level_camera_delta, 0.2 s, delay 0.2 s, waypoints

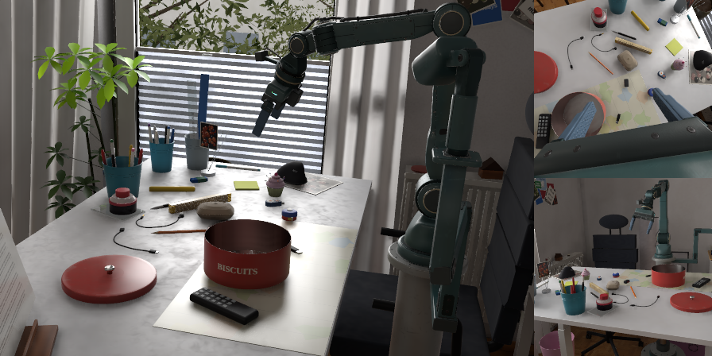R 17 346 1491, -32 89 33, 39 -19 90, 100. Camera 658, 2 31 95, 100 -5 0

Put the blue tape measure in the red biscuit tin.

R556565549494497500470
